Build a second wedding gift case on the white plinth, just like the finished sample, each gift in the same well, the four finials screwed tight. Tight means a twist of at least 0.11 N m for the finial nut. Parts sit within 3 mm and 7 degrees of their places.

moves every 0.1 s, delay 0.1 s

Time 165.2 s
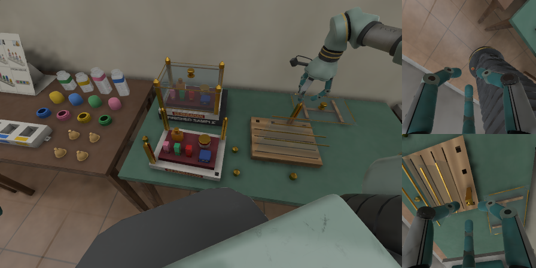C552 R603606379500600500581500558040t500472646i524514647m476514646e619539311 L397588264500600500547500588035t500525646i521487647m478487647e358537206

R500532498
R500537498
R500537498
R500531498500500501500
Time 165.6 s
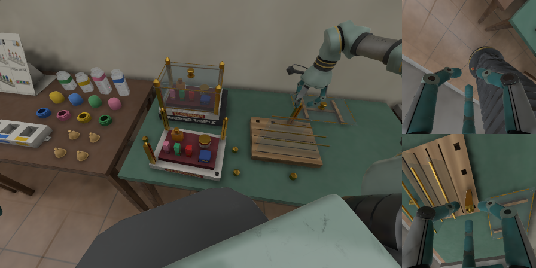C552 R603615379500600500581500559040t500472646i524514647m476514646e619543311 L397588264500600500547500588035t500525646i521487647m478487647e358537206

R500523499
R500513499
R500506499
hold
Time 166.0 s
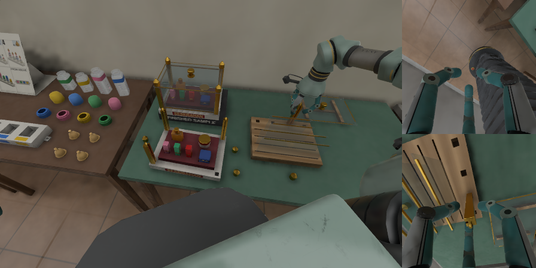C552 R603623379500600500581500559040t500472646i524514647m476514646e618546312 L397588264500600500547500588035t500525646i521487647m478487647e358537206

Rt500503500i496498500m503498500
Rt500511500i489494500m510494500
hold
Rt500510500i495497499m509495500
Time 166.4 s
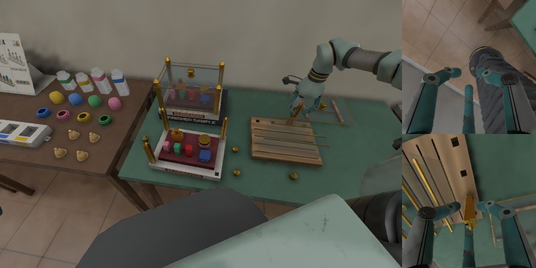C552 R603624379499600500581500559034t500475646i521512647m478512647e618546312 L397588264500600500547500588035t500525646i521487647m478487647e358537206

Rt500504500i496498499
Rt500501499i495497498m504498498
Rt500506496i488493494m509494494
Rt500511494i483490491m515491491
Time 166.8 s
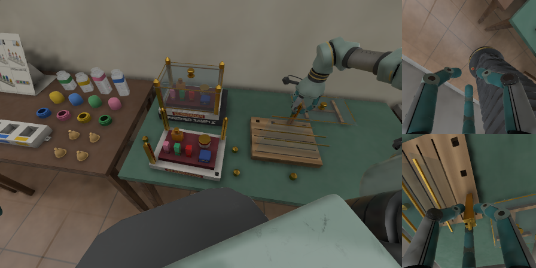C552 R603624379499600500581500559019t500482647i515509647m485509647e618546312 L397588264500600500547500588035t500525646i521487647m478487647e358537206

Rt500512494i484491491m515492491
R500495499t500510496i487493493m512493493
R500489499t500507497i491495495m510495495
R500481499
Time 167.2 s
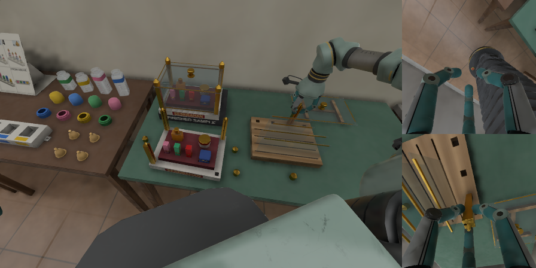C552 R603624378499600500581500559016t500483646i513507646m486508646e618546312 L397588264500600500547500588035t500525646i521487647m478487647e358537206

R500475499
R500474499i490494495m509494495e501489498
R500477499t500509496i489493494m511493494e500488499
R500485499t500510495i487492493m512492493
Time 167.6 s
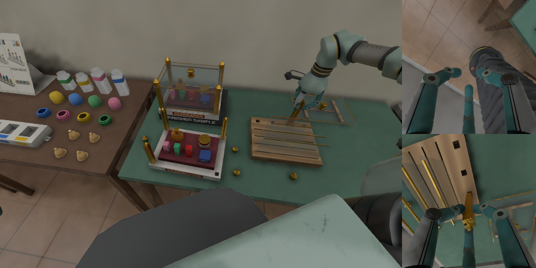C552 R603618379499600500581500559017t500483646i513508646m486508646e619544311 L397588264500600500547500588035t500525646i521487647m478487647e358537206

Rt500512495i485492492m514491492
hold
Ri486492492
hold
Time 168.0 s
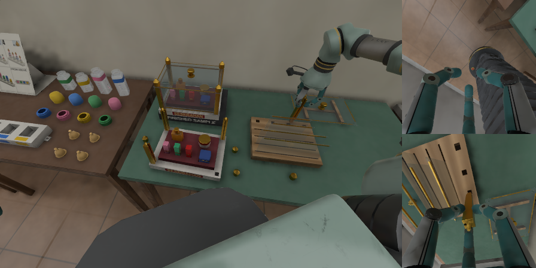C552 R603614379499600500581500559016t500483646i513507646m486508646e619542311 L397588264500600500547500588035t500525646i521487647m478487647e358537206

hold
R498494498500501500500
R496488497500504500500
R492477494500508500500
R489466491500512500500
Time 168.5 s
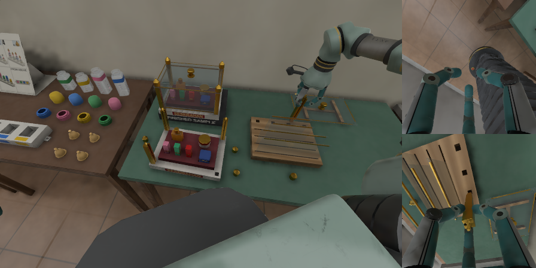C552 R603613378499600500581500558016t500483646i513507646m486508646e619541311 L397588264500600500547500588035t500525646i521487647m478487647e358537206

R485454489500516500500
R483448486500518500500
R482451486500520500500
R482460485500520500500
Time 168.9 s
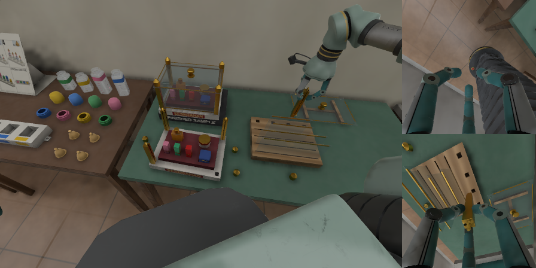C552 R599601376499600500589500545016t500483646i513507646m486508646e621538309 L397588264500600500547500588035t500525646i521487647m478487647e358537206

R477474482500525500500
R471484478500531500500
R462492472500541500500
R454496466500549499500t500512494m513490492
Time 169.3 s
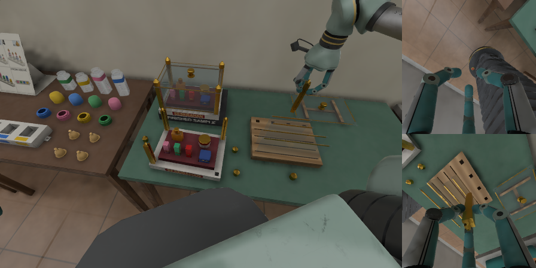C552 R592592371499600501598500521016t500483646i513507646m486508646e622535307 L397588264500600500547500588035t500525646i521487647m478487647e358537206

R449499462500555500500
R447500460500558500500
R447500460500559500500
R447500460500559500500i488491493
